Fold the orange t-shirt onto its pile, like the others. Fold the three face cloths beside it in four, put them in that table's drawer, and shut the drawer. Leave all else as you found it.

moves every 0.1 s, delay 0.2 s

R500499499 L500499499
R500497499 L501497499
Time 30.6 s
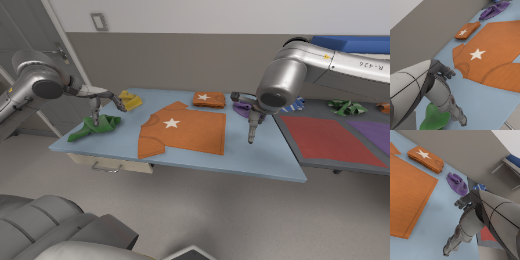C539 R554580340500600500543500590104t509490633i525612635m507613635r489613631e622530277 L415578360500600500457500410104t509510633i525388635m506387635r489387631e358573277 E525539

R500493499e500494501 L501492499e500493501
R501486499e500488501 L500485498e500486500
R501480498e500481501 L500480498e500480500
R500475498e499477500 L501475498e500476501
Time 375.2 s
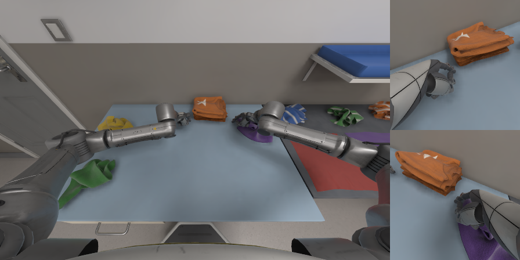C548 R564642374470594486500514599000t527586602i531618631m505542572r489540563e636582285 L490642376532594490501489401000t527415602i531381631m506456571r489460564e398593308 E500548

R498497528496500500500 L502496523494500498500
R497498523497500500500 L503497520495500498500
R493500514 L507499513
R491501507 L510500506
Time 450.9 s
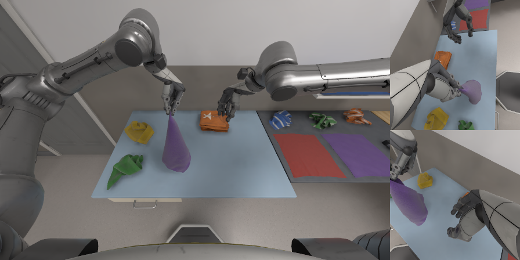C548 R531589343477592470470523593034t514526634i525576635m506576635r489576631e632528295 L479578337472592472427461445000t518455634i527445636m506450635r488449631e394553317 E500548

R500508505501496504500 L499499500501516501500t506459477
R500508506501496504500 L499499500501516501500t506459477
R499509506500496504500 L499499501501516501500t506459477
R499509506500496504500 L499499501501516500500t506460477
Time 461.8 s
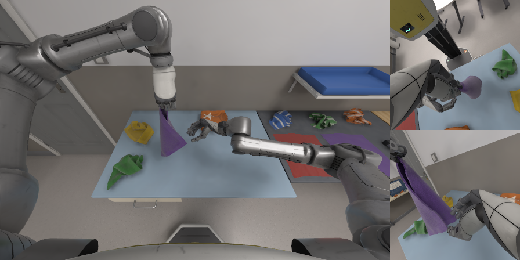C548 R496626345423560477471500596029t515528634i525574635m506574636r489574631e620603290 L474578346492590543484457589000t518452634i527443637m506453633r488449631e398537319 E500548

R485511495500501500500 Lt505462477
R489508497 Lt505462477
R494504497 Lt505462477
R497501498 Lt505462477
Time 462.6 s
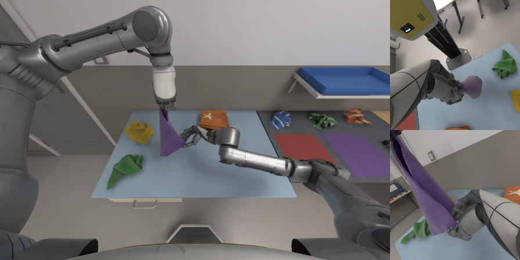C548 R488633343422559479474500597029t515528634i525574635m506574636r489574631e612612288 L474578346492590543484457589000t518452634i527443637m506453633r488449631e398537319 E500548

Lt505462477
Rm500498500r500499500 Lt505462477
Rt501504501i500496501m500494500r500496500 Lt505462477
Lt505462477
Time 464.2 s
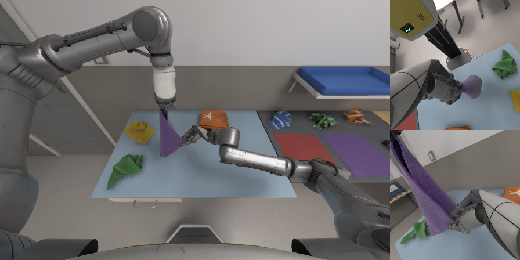C548 R488633343422559479474500597002t516539636i526557636m507556637r489560631e613612288 L474578346492590543484457589000t518452634i527443637m506453633r488449631e398537319 E500548

Rt507546475i493473487m499486492 Lt505462477
Rt506545475r500497500 Lt505462477
Rt506545475 Lt505462477
Rt506545476m496487493 Lt505462477
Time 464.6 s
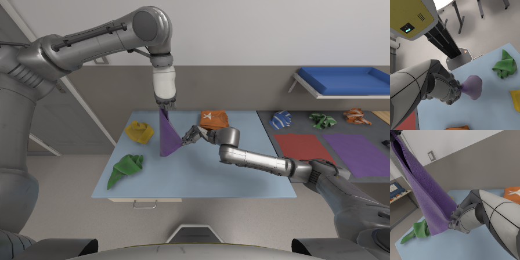C548 R488633343422559479474500597000t517540635i524556636m507555636r489552631e613612288 L474578346492590543484457589000t518452634i527443637m506453633r488449631e398537319 E500548

Rt506545476i493474487 Lt505462477
Rt506545476 Lt505462477
Rt506545476m496486493 Lt505462477
Rt506545476 Lt505462477
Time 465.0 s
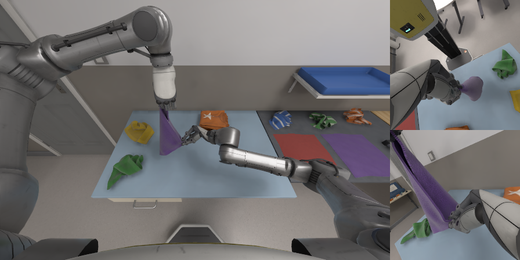C548 R488633343422559479474500597000t517541635i526555636m509555636r489551631e613612288 L474578346492590543484457589000t518452634i527443637m506453633r488449631e398537319 E500548

Rt506545476 Lt505462477
Rt506545475 Lt505462477
Rt506545475 Lt505462477
Rt506545475 Lt505462477
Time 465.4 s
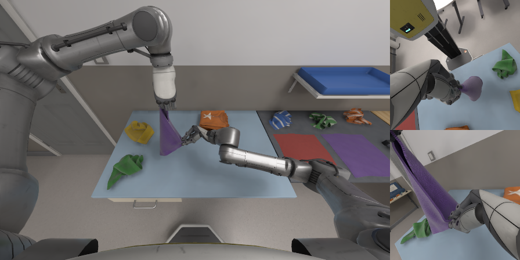C548 R488633343422559479474500597000t517541635i526555636m507555636r489551631e613612288 L474578346492590543484457589000t518452634i527443637m506453633r488449631e398537319 E500548

Rt506545476 Lt505462477
Rt506545476 Lt505462477
Rt506545476 Lt505462477
Rt506545476 Lt505462477
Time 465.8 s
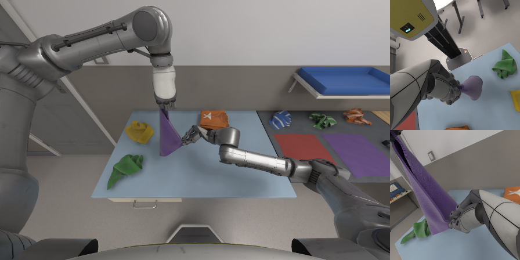C548 R488633343422559479474500597000t517541635i526555636m507555636r489551631e613612288 L474578346492590543484457589000t518452634i527443637m506453633r488449631e398537319 E500548

Rt506545476 Lt505462477
Rt506545475 Lt505462477
Rt506545475 Lt505462477
Rt506545476 Lt505462477
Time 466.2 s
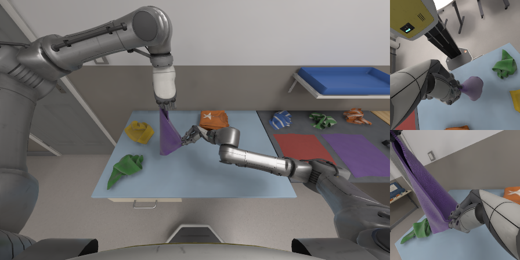C548 R488633343422559479474500597000t517541635i526555636m507555636r489551631e613612288 L474578346492590543484457589000t518452634i527443637m506453633r488449631e398537319 E500548

Rt506545476 Lt505462477
Rt506545476 Lt505462477
Rt506545476 Lt505462477
Rt506545476 Lt505462477
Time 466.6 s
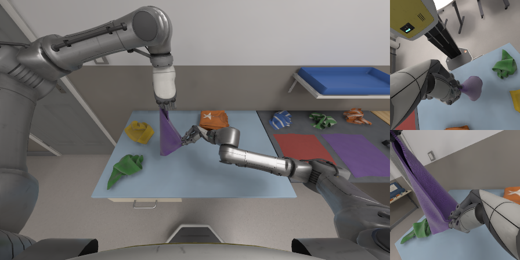C548 R488633343422559479474500597000t517541635i526555636m507555636r489551631e613612288 L474578346492590543484457589000t518452634i527443637m506453633r488449631e398537319 E500548

Rt506545476 Lt505462477
Rt506545476 Lt505462477
Rt506545476 Lt505462477
Rt506545476m498485492 Lt505462477
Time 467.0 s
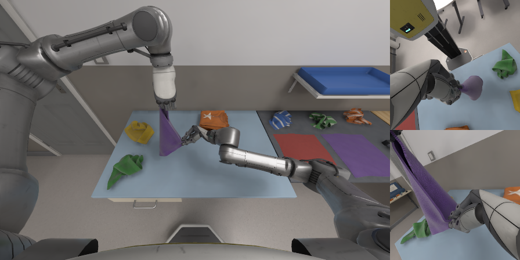C548 R488633343422559479474500597000t517541635i526556636m507555636r489551631e613612288 L474578346492590543484457589000t518452634i527443637m506453633r488449631e398537319 E500548

Rt506545475 Lt505462477
R502498499t506545475 L500499499501498499500t505462477
R503497498500500499500t506545475 L500500498501494499500t505462477
R505495498499501497500t506545475 L500502497500490500500t505462477
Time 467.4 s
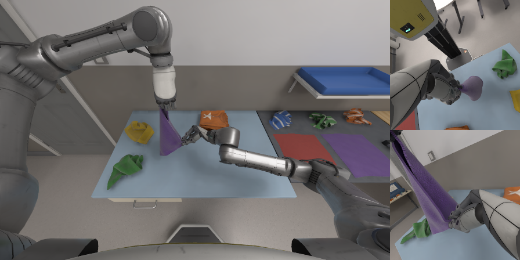C548 R488633343422559479474500597000t517541635i526556636m508555636r489551631e613612288 L474578346492590543484457589000t518452634i527443637m506453633r488449631e398537319 E500548

R507494498499501496500t506545475 L500503497500487500500t505462477
R508493498499500496500t506545475 L500503498500485500500t505462477e499497499
R508493498499500496500t506545475 L500503497500484500500t505462477
R508492498499501496500t506545475 L500503497500484500500t505462477
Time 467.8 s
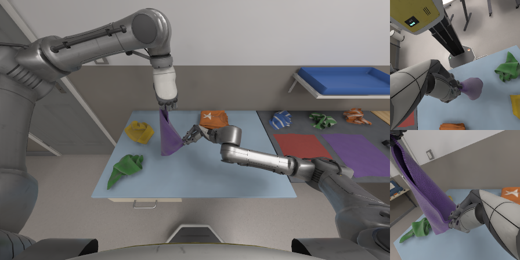C548 R491631343424562479475502597000t517541635i526556636m508555636r489551631e615608289 L474580346486590542470456585000t518452634i527443637m506453633r488449631e397536318 E500548

R508493497499501495500t506545475 L499504497500484500500t505462477
R508493497499501495500t506545475e506484508 L499503497500484500500t505462477
R507493498499500496500t506545475 L500503497500485500500t505462477
R508493498499500496500t506545475 L501503498501485499500t505462477
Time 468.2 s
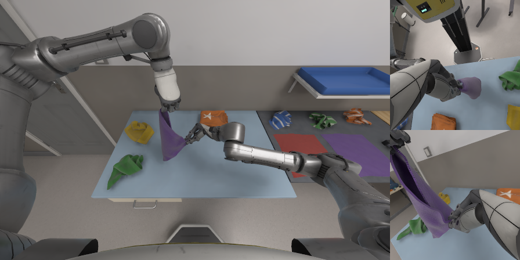C548 R494629342428566479476505597000t517541635i526555636m508555636r489551631e618603292 L473581345476590537451456575000t518452634i527443637m506453633r488449631e396536317 E500548

R508492498499501496500t506545475 L500503498501484499500t505462477
R508492497499501496500t506545475 L500503497500484500500t505462477
R507492497499500496500t506545475 L500503497500484500500t505462477
R507493498500500495500t506545475 L500503497500484500500t505462477
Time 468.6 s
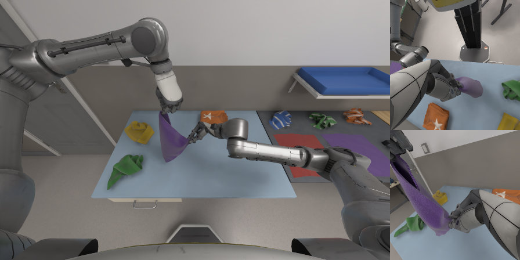C548 R497626342431569479478508597000t517541635i526555636m508555636r489551631e620599293 L473583344470590532437456564000t518452634i527443637m506453633r488449631e395536317 E500548

R508493498499501495500t506545475 L500503497500484500500t505462477
R508492497499501496500t506545475 L500503497500485499500t505462477
R508492497499500495500t506545475 L500503497500485499500t505462478
R507493497499500495500t506545475 L500503498500484499500t505462478
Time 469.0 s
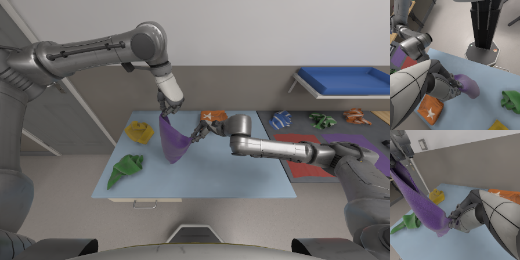C548 R501624341436573479479510597000t517541635i526555636m508555636r489551631e622594295 L473585343463590523424456547000t518452634i527443637m506453633r488449631e394537316 E500548

R507492497499500495500t506545475 L500503498499484499500t505462478
R507492497499500495500t506545476 L500503497499484499500t505462478
R507492497499500495500t506545476 L500503497499484500500t505462478
R508492497499500494500t506545475 L500502497500484500500t505462478e497499498
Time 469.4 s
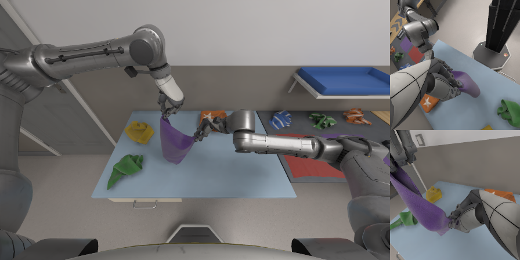C548 R505621340441578478481513597000t517541635i526555636m508555636r489551631e624587297 L473587342459590512413457526000t518452634i527443637m506453633r488449631e391537315 E500548

R508492497499500494500t506545475 L500502497500484499500t505462478
R507492497499500495500t506545475 L500503497499485499500t505462478
R507492497499500495500t506545475 L500503497499485499500t505462478
R507492497499500495500t506545475 L499503497500484499500t505462478
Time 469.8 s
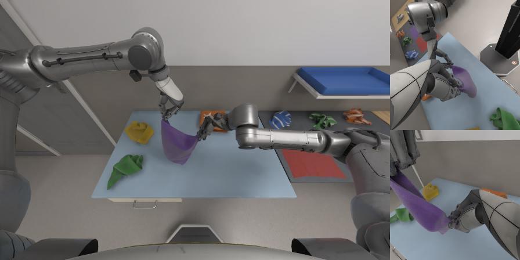C548 R508618339447582477482516597000t517541635i526555636m508555636r489551631e625581299 L473588341458591501409458505000t518451634i527443637m506454632r488449631e390537314 E500548

R507492497499500495500t506545475 L499503497500484499500t505463478
R506492497499500495500t506545475 L499502497499484499500t505463478
R507492497499500494500t506545475 L500502497499484500500t505463478
R507492497499500494500t506545475 L500503498499484500500t505463478
